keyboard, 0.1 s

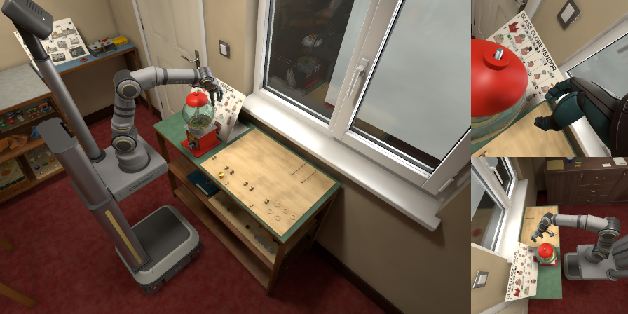R -94 799 1110, -2 100 -6, 45 6 89, 39, tips 12 14 105, 20 65 105, 5 65 105. Base. Camera 1920, 0 74 68, 100 0 0

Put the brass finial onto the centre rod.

> d5 f19 s18 k1
